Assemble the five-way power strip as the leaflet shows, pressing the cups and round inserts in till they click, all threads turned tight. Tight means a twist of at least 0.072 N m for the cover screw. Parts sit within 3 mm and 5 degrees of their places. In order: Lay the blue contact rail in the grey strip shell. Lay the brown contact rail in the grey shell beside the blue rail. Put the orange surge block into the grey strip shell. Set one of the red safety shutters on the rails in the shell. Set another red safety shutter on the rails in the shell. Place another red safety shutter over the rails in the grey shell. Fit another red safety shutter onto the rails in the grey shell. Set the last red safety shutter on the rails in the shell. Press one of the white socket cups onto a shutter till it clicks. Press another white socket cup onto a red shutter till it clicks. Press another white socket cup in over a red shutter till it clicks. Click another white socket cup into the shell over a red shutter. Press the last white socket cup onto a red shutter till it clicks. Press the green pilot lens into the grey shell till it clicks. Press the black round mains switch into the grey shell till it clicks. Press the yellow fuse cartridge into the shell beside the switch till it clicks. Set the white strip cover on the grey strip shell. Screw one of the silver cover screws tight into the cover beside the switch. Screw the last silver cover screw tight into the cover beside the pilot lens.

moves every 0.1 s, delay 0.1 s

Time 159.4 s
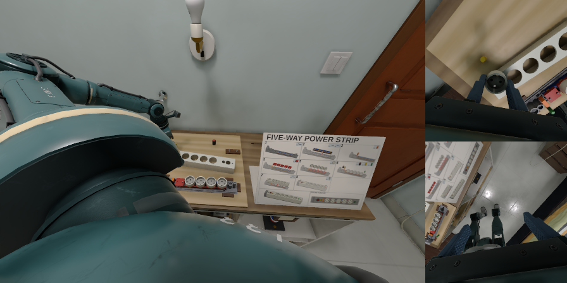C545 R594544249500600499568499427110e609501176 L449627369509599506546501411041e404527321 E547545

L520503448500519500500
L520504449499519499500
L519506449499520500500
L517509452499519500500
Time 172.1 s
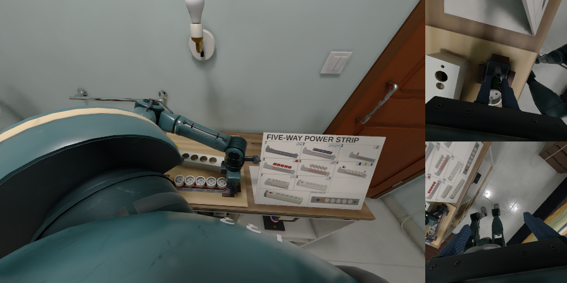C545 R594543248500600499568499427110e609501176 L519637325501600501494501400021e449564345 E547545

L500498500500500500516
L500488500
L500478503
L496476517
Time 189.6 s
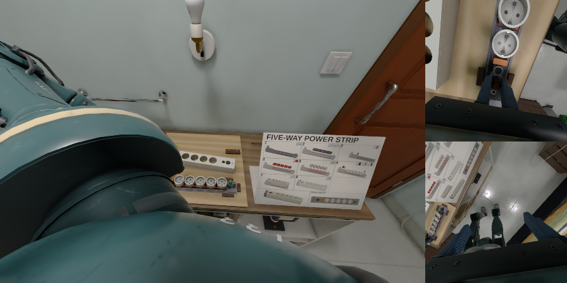C545 R594544249500600499568499427110e609501177 L446637330500600501493501400019e403522318 E547545

L500503500500499500500
L500502501500503500500
L500502500
L500503500
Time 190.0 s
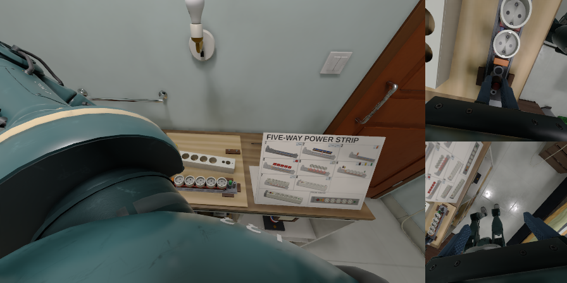C545 R594544249500600499568499427110e609501177 L446637330500600501494501400019e403522318 E547545

L499503500500498500500
L500503500499496500500
L499503501499498500500
L499503500500502500500
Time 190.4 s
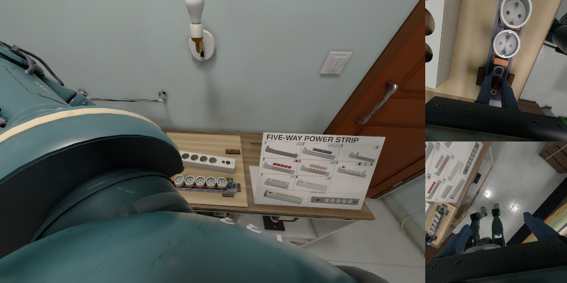C545 R594544249500600499568499427110e609501177 L446637330500600501495501400019e403522318 E547545

L500502500500504500500
L500503501500502500500
L499503501500498500500
L500503501500496500500
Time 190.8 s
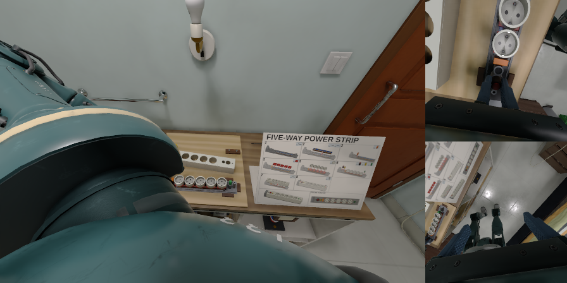C545 R594544249500600499568499427110e609501177 L446637330500600501492501400019e403521318 E547545

L501502501500498500500
L501502501500502500500
L500503500500504500500
L501503500
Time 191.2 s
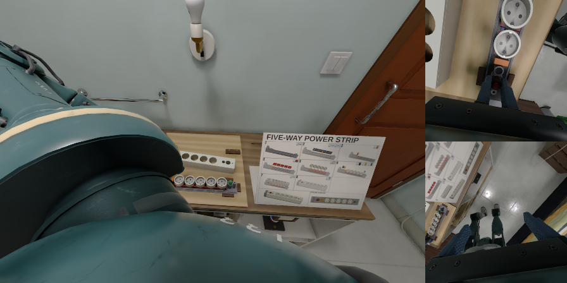C545 R594544249500600499568499427110e609501177 L446637330500600500494500400019e403522318 E547545

L501503500500499500500
L501502499500497499500
L501503499500497499500
L500503499500500500500
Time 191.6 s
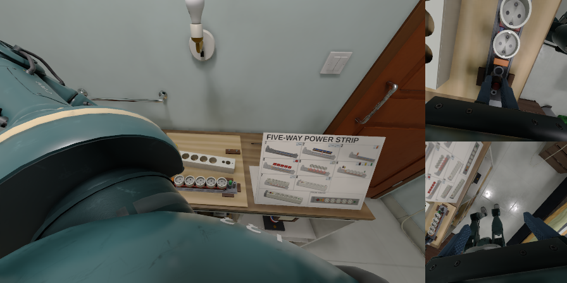C545 R594544249500600499568499427110e609501177 L446637330500600501494501400019e403522318 E547545

L500503499500503500500
L499502498499504500500
L499503499499501500500
L498503500500497500500
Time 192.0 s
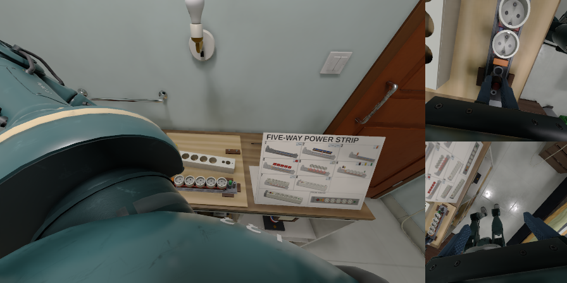C545 R594544249500600499568499427110e609501177 L446637330500600501492501400019e403521318 E547545

L498503500500496500500
L498503501500499500500
L499502502499503500500
L498503502
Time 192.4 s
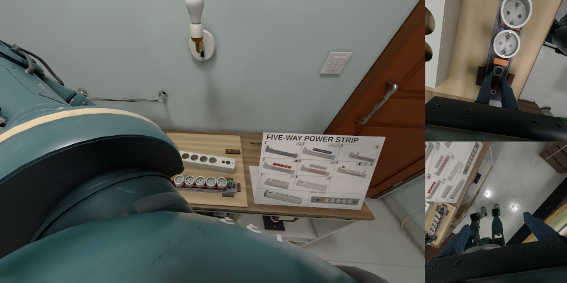C545 R594544249500600499568499427110e609501177 L446637330501600501495501400019e403521318 E547545

L499503502
L500503502501498501500
L501502502501496501500
L501502502500498500500
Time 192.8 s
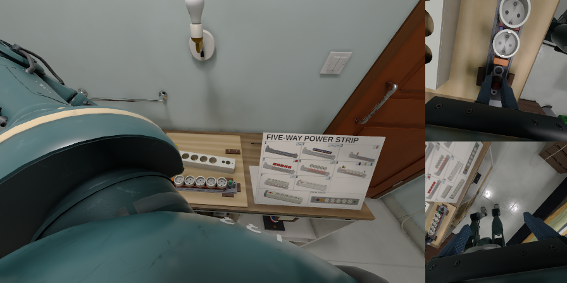C545 R594544249500600499568499427110e609501177 L446637331500600501494501400019e403521319 E547545

L501503502500502499500
L501503501501504500500
L502503501
L502502500500499499500
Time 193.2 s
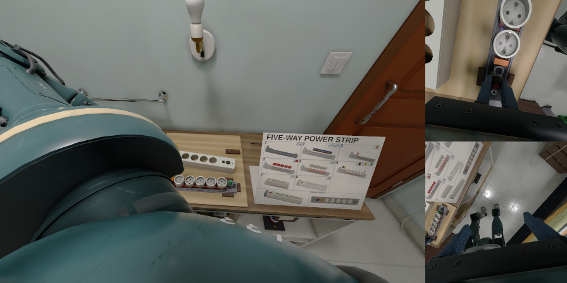C545 R594544249500600499568499427110e609501177 L446637331500600501493501400019e404521319 E547545

L502502500500497499500
L502503499
L501503499500501499500
L501502498499503499500
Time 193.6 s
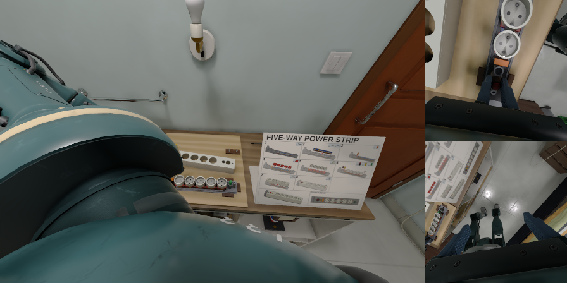C545 R594544249500600499568499427110e609501177 L446637330500600501495501400019e404522319 E547545

hold
L500503498500500500500
L499503498500497500500
hold
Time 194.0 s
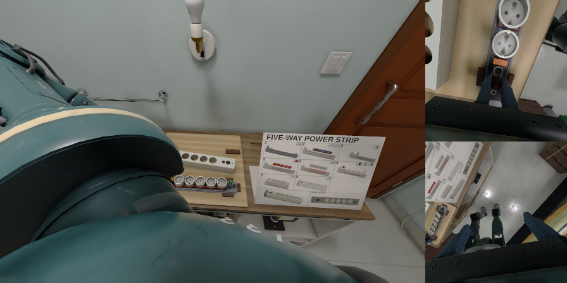C545 R594544248500600499568499427110e609501177 L446637330500600501493501400019e403521318 E547545

L498502499499500500500
L498503499499503500500
L497503500499503500500
L497503500499500500500
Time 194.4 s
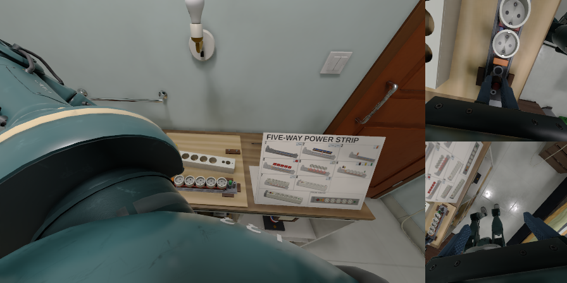C545 R594544248500600499568499427110e609501177 L446637330501600501493501400019e403521318 E547545

L497503501500497501500
L497502501500496501500
L497503502500499501500
L498503503500502501500
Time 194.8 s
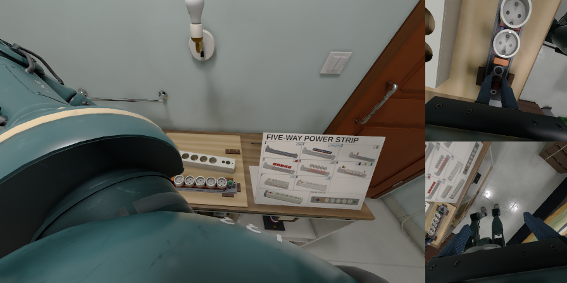C545 R594544249500600499568499427110e609501177 L446637330501600501495501400019e403521318 E547545

L498503503500504501500
L498503503500502501500
L498502504501498501500
L499503504501496500500
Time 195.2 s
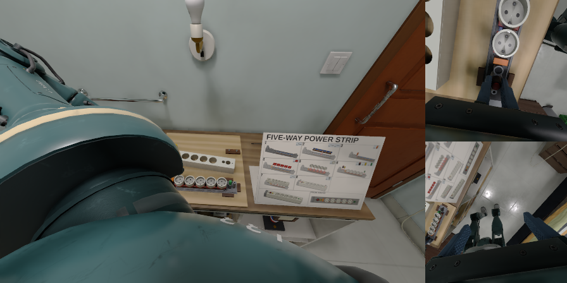C545 R594544249500600499568499427110e609501177 L446637331501600500492500400019e404521319 E547545

L500503504
L500503504501501500500
L501502503501504500500
L502503503
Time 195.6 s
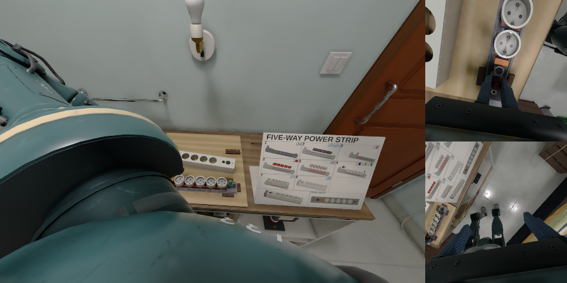C545 R594544249500600500568499427110e609501177 L446637331501600500495500400019e404521319 E547545

L503503503501499500500
L503502502501497500500
L503502501
L504503501500501499500
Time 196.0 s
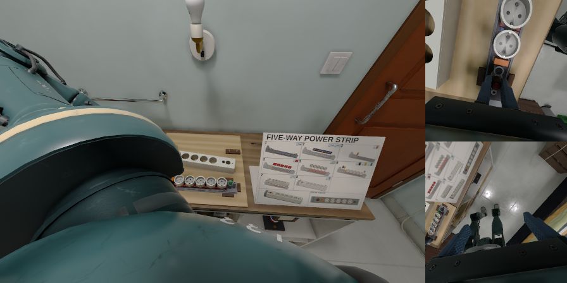C545 R594544249500600499568499427110e609501177 L446637331499600500495500400019e404521319 E547545

L504502500500503499500
L504502499
L504503498500500498500
L503503498500498498500
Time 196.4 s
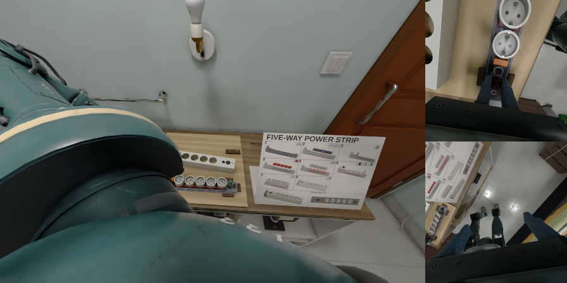C545 R594544249500600499568499427110e609501177 L447637330499600501493501400019e404522319 E547545

L503502497500497499500
L503502496499499499500
L502503496499503499500
L502503495499504499500
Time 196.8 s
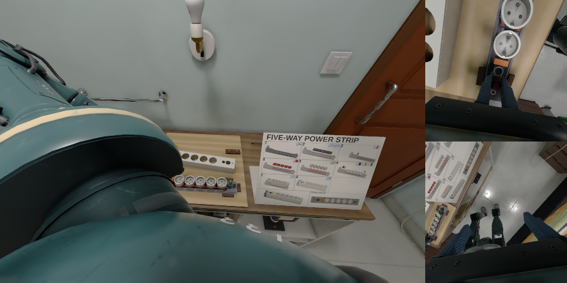C545 R594544248500600499568499427110e609501176 L447637330499600502496502400019e404521319 E547545

L501503495
L499502496498498499500
L499503495498496499500
L498503496499498500500
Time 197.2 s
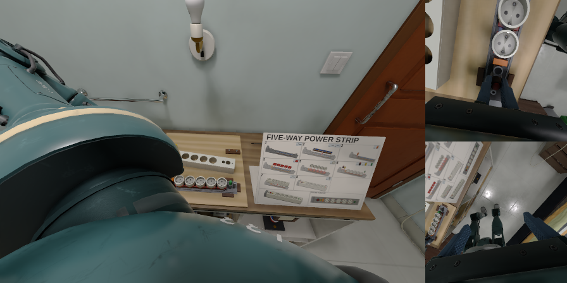C545 R594544248500600499568499427110e609501176 L446637330500600502494502400019e404521318 E547545

L497503497499502500500
L497503498499504500500
L496503499499502501500
L496503499499498501500
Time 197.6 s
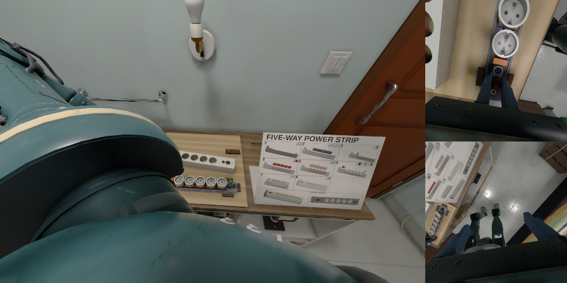C545 R594544248500600499568499427110e609501176 L446637330502600502492502400019e404520318 E547545

L496503500499496501500
L496503501
L496503502499501501500
L496503502500503502500
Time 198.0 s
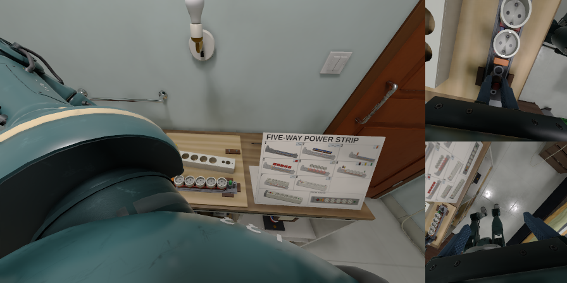C545 R594544249500600499568499427110e609501177 L446637330502600501495501400019e404520319 E547545

L497503502500503502500
hold
hold
L497508502501499501500
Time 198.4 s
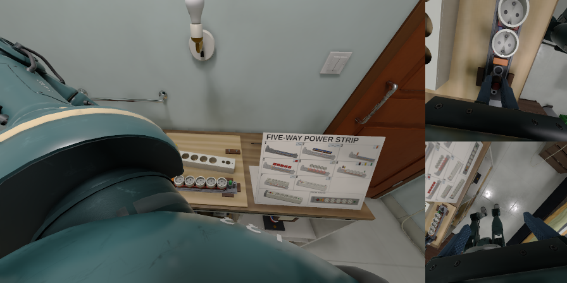C545 R594544249500600499568499427110e609501177 L446637330501600500492500400019e404521319 E547545

L497512502501498501500
L496512502500498501500
hold
hold
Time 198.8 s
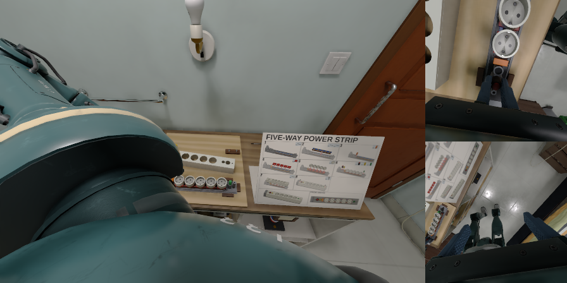C544 R594544249500600500568500427110e609501177 L446638331501600501493501400019e404521320 E547545

hold
L496507502
L496502502
L496501502
hold
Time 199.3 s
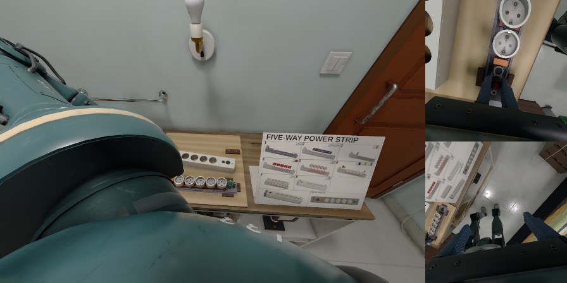C545 R594544248500600499568499427110e609501177 L446637330501600500494501400019e404521319 E547545

hold
hold
L500500500500500500500
hold
hold
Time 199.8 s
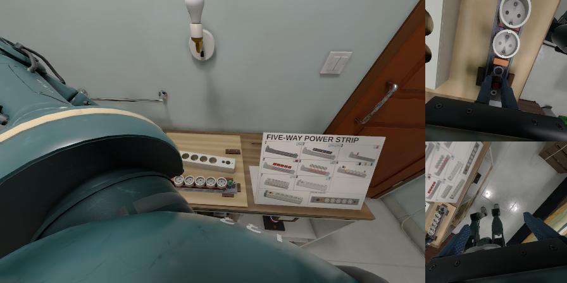C545 R594543249500600499568499427110e609501176 L446637330501600501494501400019e404521319 E547545

hold
L500500500500500500511
hold
hold
hold
